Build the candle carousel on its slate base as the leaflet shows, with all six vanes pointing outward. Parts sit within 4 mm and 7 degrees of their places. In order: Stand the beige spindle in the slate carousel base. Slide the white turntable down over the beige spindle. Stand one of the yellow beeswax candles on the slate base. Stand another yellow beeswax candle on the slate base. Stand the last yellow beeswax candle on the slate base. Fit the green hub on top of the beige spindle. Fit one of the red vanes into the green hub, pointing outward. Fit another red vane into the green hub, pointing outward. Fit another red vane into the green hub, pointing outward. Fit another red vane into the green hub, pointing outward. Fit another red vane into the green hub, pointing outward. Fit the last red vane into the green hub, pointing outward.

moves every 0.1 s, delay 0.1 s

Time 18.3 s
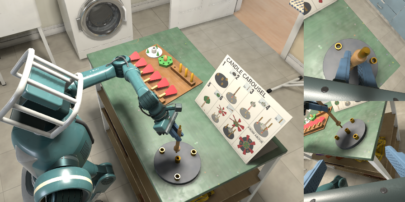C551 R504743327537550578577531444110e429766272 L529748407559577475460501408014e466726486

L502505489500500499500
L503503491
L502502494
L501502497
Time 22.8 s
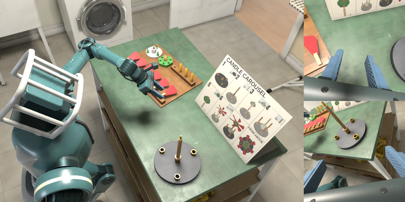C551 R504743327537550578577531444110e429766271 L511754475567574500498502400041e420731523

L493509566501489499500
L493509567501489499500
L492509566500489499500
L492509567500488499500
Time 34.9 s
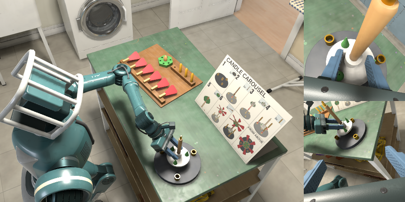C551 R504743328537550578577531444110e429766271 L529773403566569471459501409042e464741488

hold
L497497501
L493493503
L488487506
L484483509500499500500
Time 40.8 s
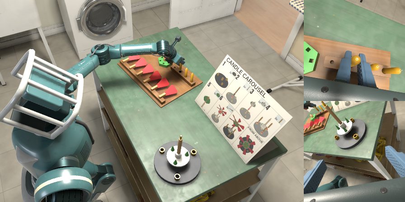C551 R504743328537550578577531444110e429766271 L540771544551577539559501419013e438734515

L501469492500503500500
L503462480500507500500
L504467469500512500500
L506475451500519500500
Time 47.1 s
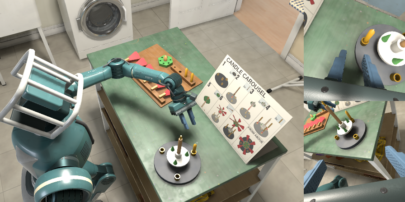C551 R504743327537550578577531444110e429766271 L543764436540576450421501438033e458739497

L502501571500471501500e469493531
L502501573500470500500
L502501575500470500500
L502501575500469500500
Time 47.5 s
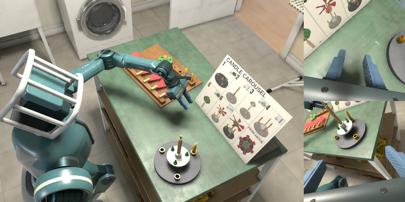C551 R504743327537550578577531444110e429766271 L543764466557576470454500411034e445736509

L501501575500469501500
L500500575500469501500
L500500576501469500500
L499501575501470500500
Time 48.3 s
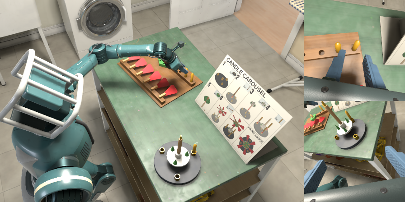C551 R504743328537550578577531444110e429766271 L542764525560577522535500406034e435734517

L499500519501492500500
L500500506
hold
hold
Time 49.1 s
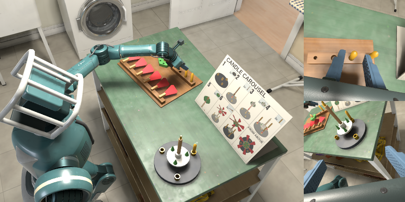C551 R504743328537550578577531444110e429766271 L544770533557577529544501410034e437734515

L510529504
L507522503
L504512502
L502506500
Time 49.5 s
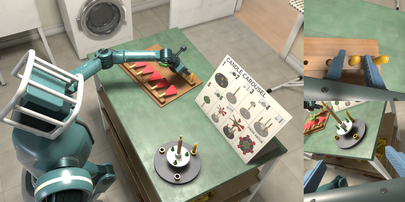C551 R504743328537550578577531444110e429766271 L547780534557577529544501410034e441738512

L501501501
hold
L500500500
L500500500500500500466
L500500500
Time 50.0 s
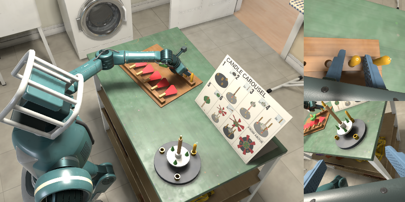C551 R504743328537550578577531444110e429766271 L548781534557577529544501410034e442739512

hold
hold
hold
hold
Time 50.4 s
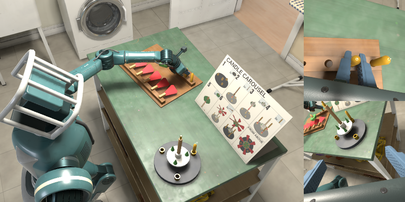C551 R504743327537550578577531444110e429766271 L548781535557577529544501410013e442739512

L500499500
L500497500
L500494500
L500489500
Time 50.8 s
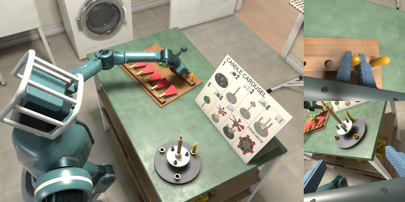C551 R504743328537550578577531444110e429766271 L548780534557577529544501410012e442739512

L500484500
L500479500
L500478501
L500484501
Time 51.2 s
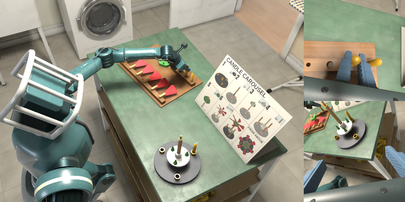C551 R504743328537550578577531444110e429766271 L548773534557577529544501410012e442736512

hold
hold
hold
L499489495500501500500
L497479490500502500500
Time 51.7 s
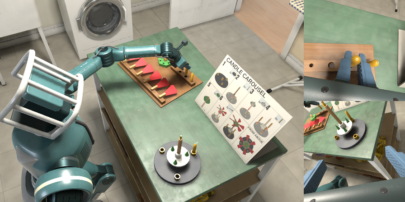C551 R504743328537550578577531444110e429766271 L548770534557577529544501410012e442734512

L495479481500503500500
L492489473500505500500
L489496462500507500500
L486500454500508500500
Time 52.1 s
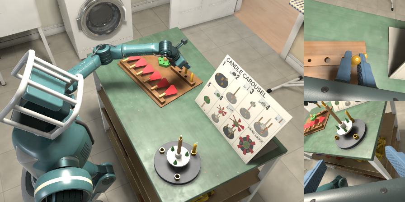C551 R504743327537550578577531444110e429766271 L546763526559577526539501408012e438732515

L484502445499509500500
L482503438499511500500
L481502436500511500500
L481502434500512500500
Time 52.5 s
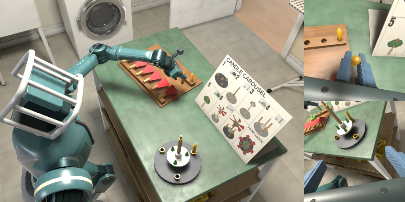C551 R504743327537550578577531444110e429766271 L540764506562576519528501404012e435734517

L481502435499512501500e505499497
L481502435499512501500e507499496
L481502434499512500500e513500492
L481503435500511500500e516502490
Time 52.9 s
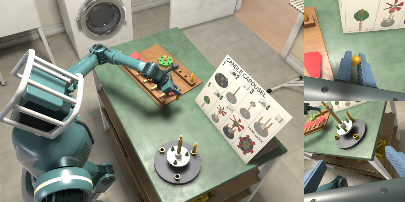C551 R504743328537550578577531444110e429766271 L532764479564577508512501401012e436734516

L481502435500511500500
L481501436500511500500
L480502435499512500500
L481502437499512500500
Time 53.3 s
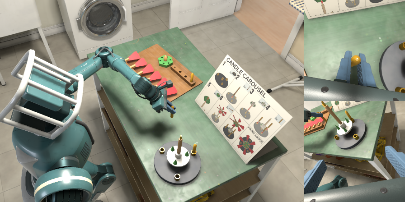C551 R504743328537550578577531444110e429766271 L525765452565576498496501400012e444735511

L482502440499511500500
L484501448500509500500e524498476
L488501459500507500500
L491500472500505500500
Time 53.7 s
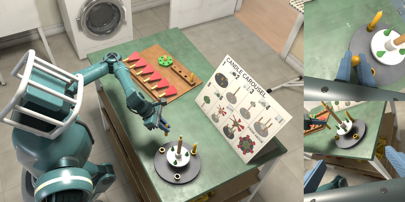C551 R504743327537550578577531444110e429766271 L518766427564576488481500402012e454736502

L495501485
hold
hold
L500499500500501500500
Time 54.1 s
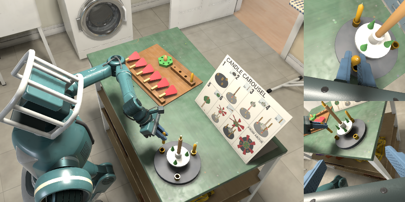C551 R504743328537550578577531444110e429766271 L515766419563576485477500403012e458736498

hold
hold
L499504496
L497509492
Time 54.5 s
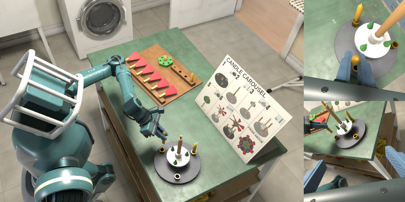C551 R504743327537550578577531444110e429766271 L515766419563576485476500403012e457736498

L496510489500499501500
L496508490
L497506493
L499506497501500500500
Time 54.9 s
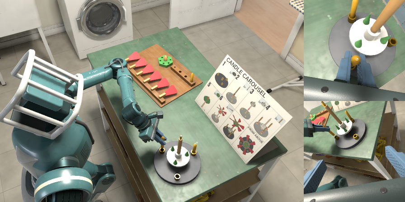C551 R504743327537550578577531444110e429766271 L514770415562577485477500403012e460738495

L500506498
L500506499
L500506500
L500506501
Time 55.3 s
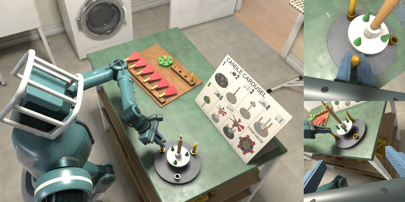C551 R504743327537550578577531444110e429766271 L514772414562577486477501403012e460739494

L500507500
L500507500
hold
hold
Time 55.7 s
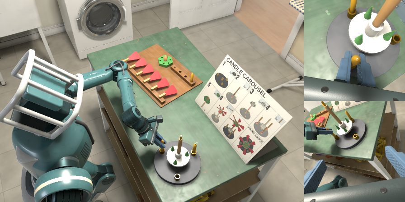C551 R504743327537550578577531444110e429766271 L514775414562577486477501403012e460741494

hold
L499504500
L499507500
L500508500
L500505500
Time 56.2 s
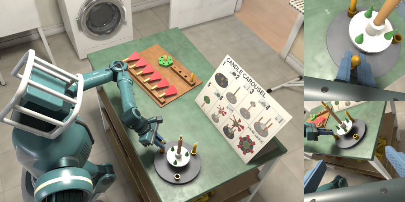C551 R504743327537550578577531444110e429766271 L514776414563577486477501403012e459742494

hold
L499501500500500500513
hold
hold
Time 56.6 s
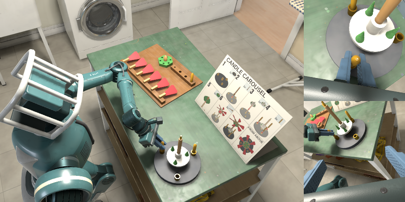C551 R504743327537550578577531444110e429766271 L514778414562577486477501403012e459742494

hold
hold
hold
L498496500
L494492501
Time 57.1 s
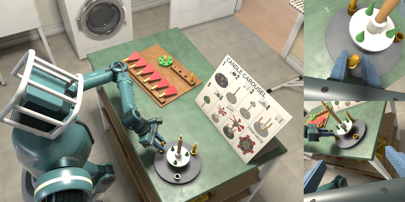C551 R504743327537550578577531444110e429766271 L514778414562577486477501403025e459742494

L489486503
L486482505
L484476512500499500500
L485474520500497500500
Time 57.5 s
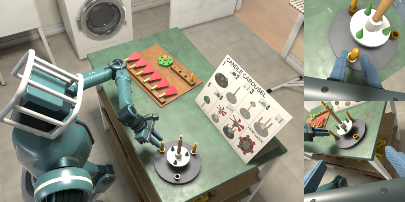C551 R504743327537550578577531444110e429766271 L509771416562577486477501403025e458740496

L495479530500495500500
L506487537500493500508e480490523
L515494544500492500500e477492523
L521498548500491500500
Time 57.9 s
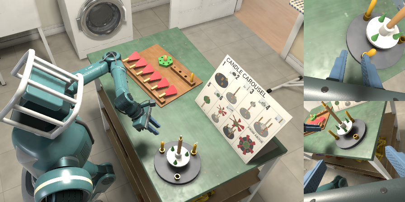C551 R504743327537550578577531444110e429766271 L508764429564577491484501401032e452735503

L526501554500490500500
L529501560500489500500
L530501565500488500500
L530501565500487500500
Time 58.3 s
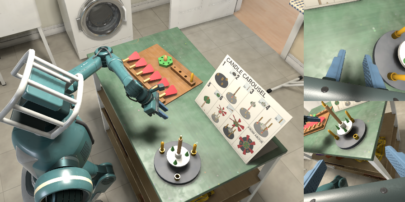C551 R504743327537550578577531444110e429766271 L518764453564577500499500400033e442735512

L529501563500487500500
L529501564501488500500e492496505
L530501564501488500500e494496504
L530500565500487499500e499496501
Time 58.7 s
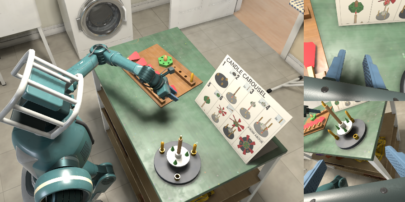C551 R504743328537550578577531444110e429766271 L530764480563577511517501401033e436734516

L529500563500488499500
L529500563501488499500
L528500559501488500500
L525500553500489500500
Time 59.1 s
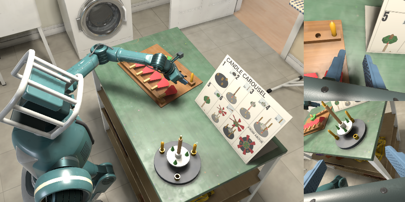C551 R504743328537550578577531444110e429766271 L542764507560577522534501406033e437733516

L520500541500492499500
L514500529501495499500
L508500514501497499500
L503499504
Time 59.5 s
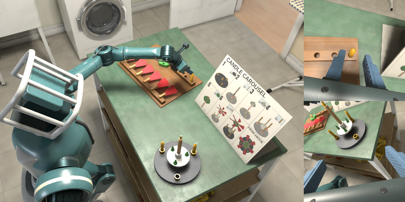C551 R504743328537550578577531444110e429766271 L549765523557577529544501410033e443733512

hold
L500500499500500500500
L501502500
L504509501
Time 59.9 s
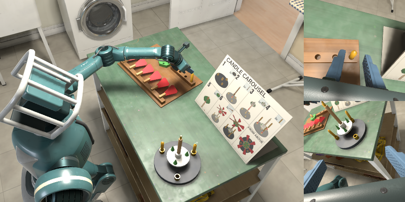C551 R504743328537550578577531444110e429766271 L549765523558576529544500410033e443733512

L507519502500500501500
L510529503
L512533504
L510529504
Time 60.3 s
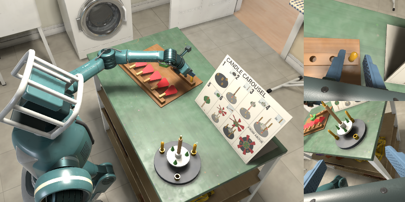C551 R504743327537550578577531444110e429766271 L552773524557577529544501410033e446735509

L507521504
L504512502
L502507501
L501502500
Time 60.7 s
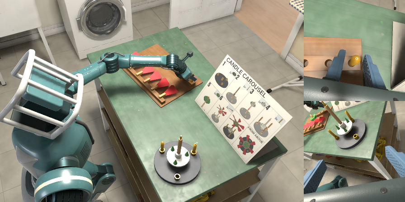C551 R504743328537550578577531444110e429766271 L555781525557577529544501410033e449739506

hold
hold
L500499500500500500466
hold
hold
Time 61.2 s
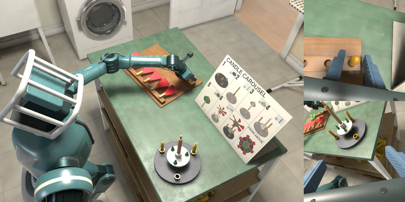C551 R504743327537550578577531444110e429766271 L555781525557577529544501410033e449739506

hold
hold
hold
L500499500
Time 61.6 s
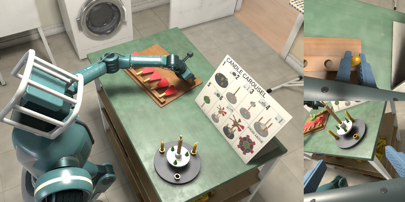C551 R504743328537550578577531444110e429766271 L555781525557577529544501410013e449739506

L500496500
L500491500
L500486500
L500482500
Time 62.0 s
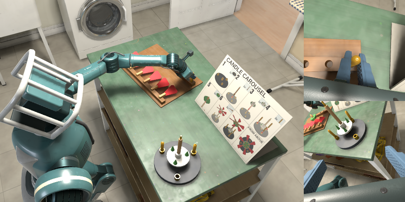C551 R504743328537550578577531444110e429766271 L555779525557577529544501410012e449738506

L500478500
L501480500
L500489500
hold
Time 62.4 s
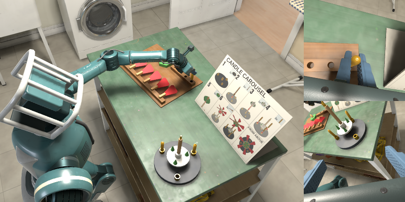C551 R504743327537550578577531444110e429766271 L555771525557577529544501410012e449735506

L500500501
hold
hold
L500487496
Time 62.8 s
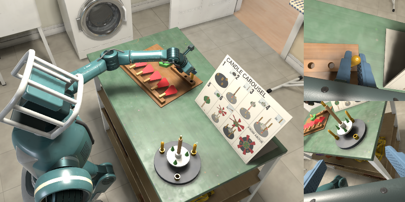C551 R504743328537550578577531444110e429766271 L555771525557577529544501410012e449735506

L501475490500501500500
L501470481500502500500
L502476471500503500500
L502478460500504500500
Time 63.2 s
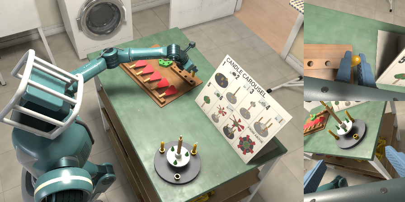C551 R504743327537550578577531444110e429766271 L556762520557577528542501409012e450732506

L503478450500505500500
L503476443500506500500
L503475439500506500500
L503474438500506500500
